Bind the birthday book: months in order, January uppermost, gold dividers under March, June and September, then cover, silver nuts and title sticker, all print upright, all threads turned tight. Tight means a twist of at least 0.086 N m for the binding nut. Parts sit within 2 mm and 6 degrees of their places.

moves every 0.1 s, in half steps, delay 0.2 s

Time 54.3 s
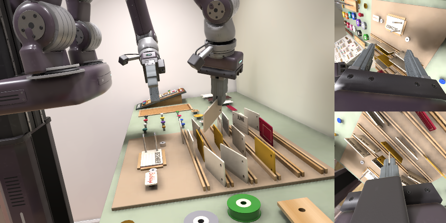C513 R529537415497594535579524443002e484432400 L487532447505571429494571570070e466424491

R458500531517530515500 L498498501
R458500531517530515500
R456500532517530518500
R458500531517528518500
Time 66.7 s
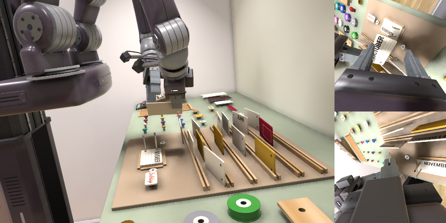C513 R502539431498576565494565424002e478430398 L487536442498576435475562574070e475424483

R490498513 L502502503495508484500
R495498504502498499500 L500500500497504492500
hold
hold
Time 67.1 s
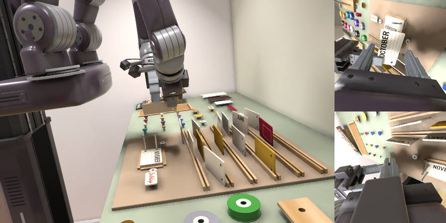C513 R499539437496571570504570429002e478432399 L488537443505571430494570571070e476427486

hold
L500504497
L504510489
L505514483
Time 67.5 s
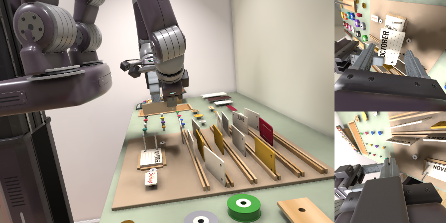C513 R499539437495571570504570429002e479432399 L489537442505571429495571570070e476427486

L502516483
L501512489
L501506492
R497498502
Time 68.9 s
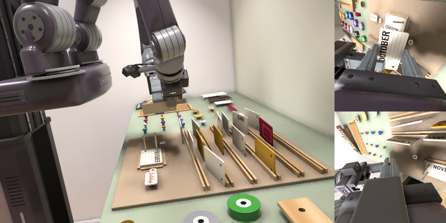C513 R499539437495571570504570429003e478432399 L490541438504571429495571571055e478431482

hold
R499496498
R499490493
R499482483499498498500
R501474469498498497500
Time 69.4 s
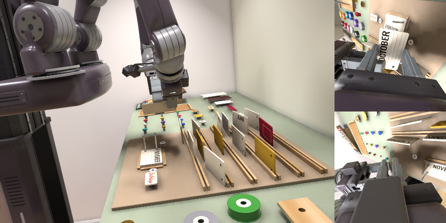C513 R499538436495571570504570429014e478432399 L490541438504571429495571571055e478431482

R507478461494494492500 L497500500501498502500
R517494461487486487500 L496500495502496506500
R523506461483480482500 L494502492507492515500
R524510460479478481500 L493504488511486524500
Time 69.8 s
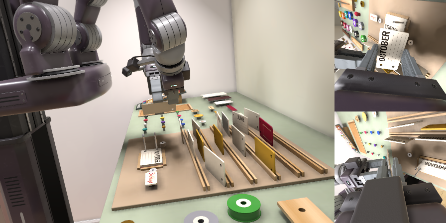C513 R501534429496574568510568427014e475428396 L490541438504571430493570571055e478431482

R524510460479478481500 L490504485514482527500
R523510461479478483500 L489504483516480526500
R523510461479478483500 L489504483516480526500
R523510461480476485500 L490504485517478525500
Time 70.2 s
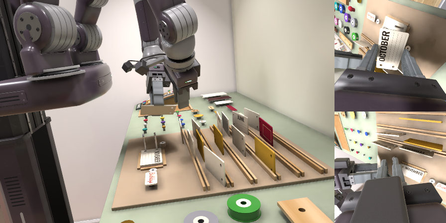C513 R507537419497584554534552422014e476428395 L489542434498578438470559575055e477429476

R524510460479474486500 L493504485519476523500
R524510460479476486500 L492504483517476522500
R523510461480476488500 L492504483519476521500
R524510460478474489500 L490504485519474521500
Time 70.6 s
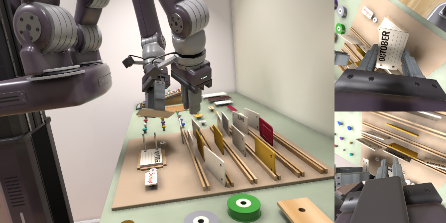C513 R513539411497591542552537423014e477428395 L487544431493585447450543575055e476428472

R523510459477472490500 L490504485519472518500
R526508459477472490500 L492504483520472515500
R524510460478472492500 L492504483521472514500
R523510459478472492500 L493504485520470512500
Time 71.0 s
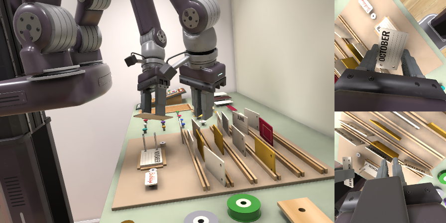C513 R518542401498596527569521431014e480429395 L486545427490590458431523568055e474427465

R525508457478472492500 L493504485519468511500
R524506460478472495500 L493504485520468509500
R523506464479474496500 L492502483521468507500
R518506471483478498500 L493504485519468505500
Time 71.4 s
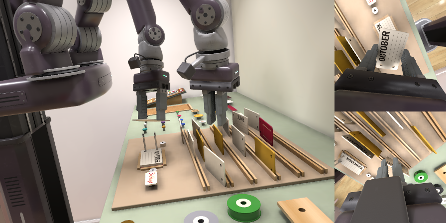C513 R525544392499599512584507446014e483431395 L485546423489595470415507553055e471427459

R511504481489486499500 L493504485520468502500
R504502492494494499500 L495502484518466501500
R499498498497498500500 L493502482519466498500
L495504484519466498500
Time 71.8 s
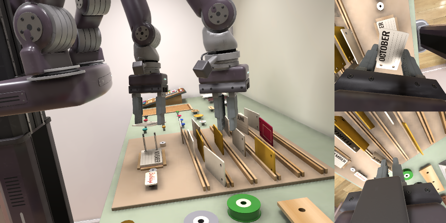C513 R528546386500600501591501458014e486433395 L484547419492598483405497531055e467429454

L495506484518466496500
R498498501 L494512487515468493500
L496518488511472494500
L497520492508480497500
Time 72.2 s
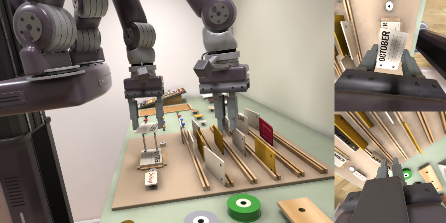C513 R528546386500600500591500459014e486433395 L483549415496600495400497506055e464432448

L496516495503490498500
L497510500500496497500
hold
hold
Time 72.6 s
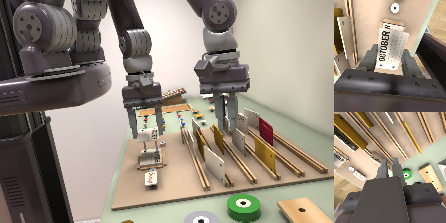C513 R528546386500600500591500459014e486433395 L483553413499600500400499493055e463436443

hold
L498502501501498502500
L498510501
L497520502
L497528502498500501500
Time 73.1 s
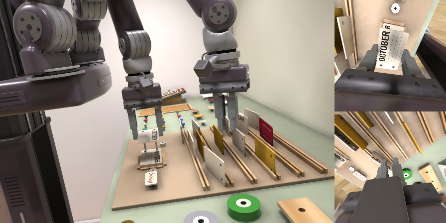C513 R528546386500600500591500459014e486433395 L483554413499600500400499493055e463436443

L498538501
L498544501
L498538501
L497526502
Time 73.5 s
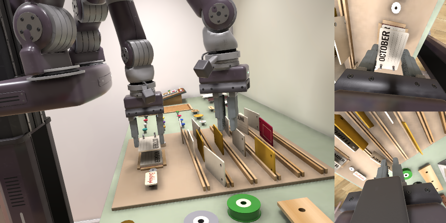C513 R528546386500600500591500459014e486433395 L483562413498600500400498492055e465444440

L497514502
L498504501
hold
L498498501500500500510
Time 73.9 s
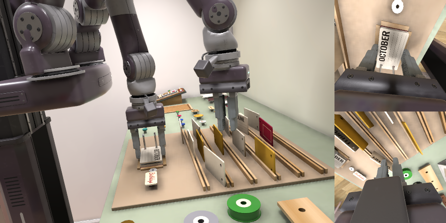C513 R528546386500600500591500459014e486433395 L483567413498600500400498492055e466447439

hold
hold
hold
hold
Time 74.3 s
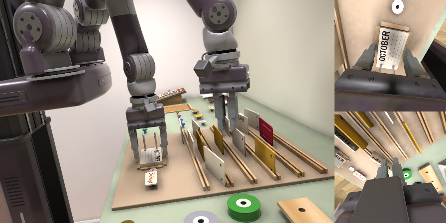C513 R528546386500600500591500459014e486433395 L483567413498600500400498492065e466447439

L498498501500500500492
hold
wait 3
L498484501
R498498504499498498500 L498466501
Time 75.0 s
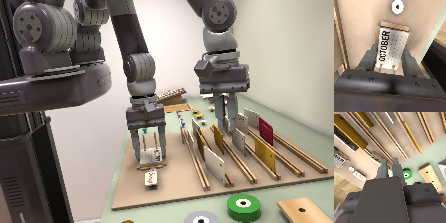C513 R528546386500600500591500459014e486433395 L483567413498600500400498492057e466447439

R498498517499494498500 L497442502
R499498537500490500500 L497424505500502500513
R497500567500482500500 L498428514495506504500
R495504591500474500500 L499442524489510509500
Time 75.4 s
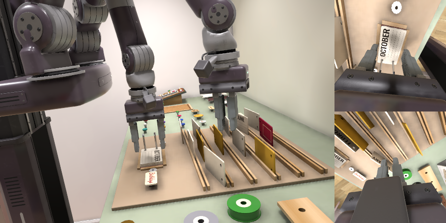C513 R528546387500600500592500460014e486433396 L483560413498600500400498492057e464441441

R497504605500470500500 L500460536480514513500
R496504608500468500500 L502472544474520513500
R498504607500468500500 L503476546471520508500
R497504602502470499500 L503478546468520505500
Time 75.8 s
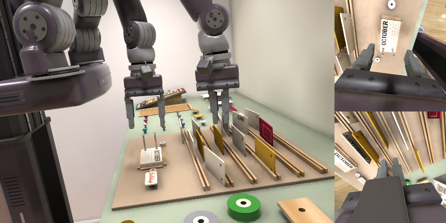C513 R528547405500600500597500477014e486433406 L483547418493599491400493500070e465430450

R496510585502474499500 L505478545467520501500
R497514564502482499500 L505478542466518496500
R498512540503490500500 L504478540467518493500
R499508518503494500500 L506478539467516488500e524492553
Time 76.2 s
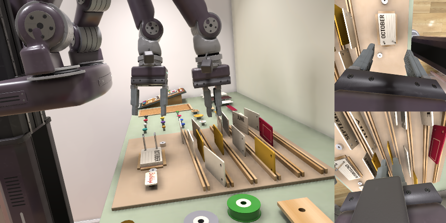C513 R527549426500600499600500499014e487435418 L484542428486594470402491517070e470424463

R499506506 L507480538469514484500e523494551
L510480538471512480500e520498551
R497498500 L510480538473510476500e515502552
L509480537473508473500
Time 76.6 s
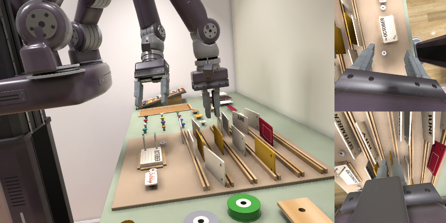C513 R527551431500600500600500505014e488437421 L485537437489585449404505529070e474422475

L506482533477506475500
L506484526483506478500
L502490516490504485500
hold
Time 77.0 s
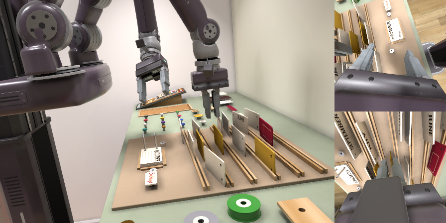C513 R527551431500600500600500505014e488437420 L487533445501574433409529531070e477422486

L497500500499500498500
L497500500
hold
hold
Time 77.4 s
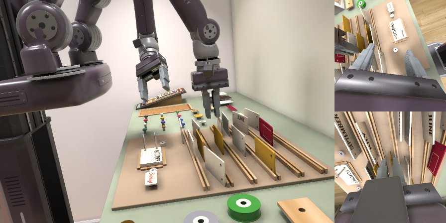C513 R527551431500600500600500505014e488437420 L488532447505571429412537530070e478422489

R498504491
R498510481
R499522483
R498532488
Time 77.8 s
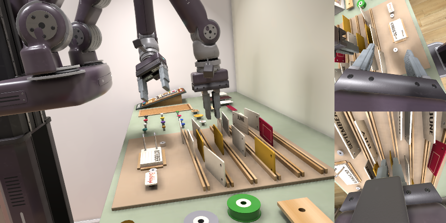C513 R527552430500600500600500505014e488437420 L488532447505571429412537530070e478422489

R499532496
R499528498
R497518500
R497506500
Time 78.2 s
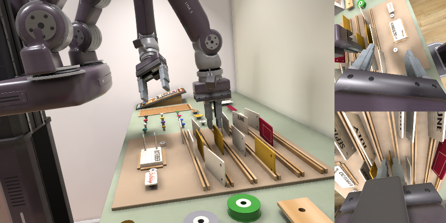C513 R527559428500600500600500505014e491442419 L488532447505571429412537530070e478422489

R498500501
hold
hold
R500498500500500500486
hold
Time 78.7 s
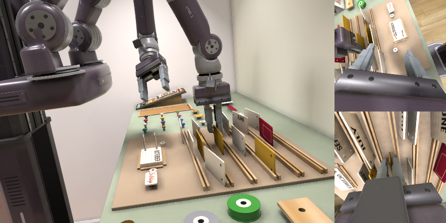C513 R527561428500600500600500505014e492443419 L488532447505571429412537530070e478422489

hold
hold
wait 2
R497482500 L498498501500504497500
R497460500 L498498501501510492500
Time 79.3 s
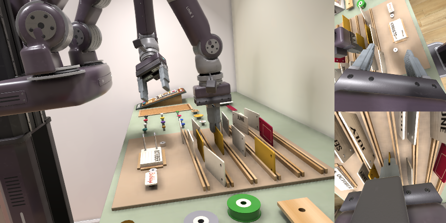C513 R528561428500600500600500505002e492443419 L488532447505571429412537530070e478422489

R497434500 L497498500500516484500
R496416501498502501500 L497498500501522479500
R493422501500504503500 L497498500502524473500
R494440502502506503500 L497498500502526473500
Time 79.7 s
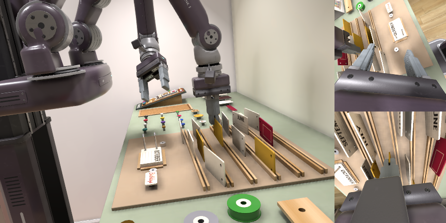C513 R528552428501600500600499505002e488437419 L488532447505571429417542537070e478422489

R490466503508514504500 L499500498502528473500
R482488504511524507500 L500500500502526473500
R478498507513530507500 L498498501502526473500
R476498509515532509500 L500498500502526473500
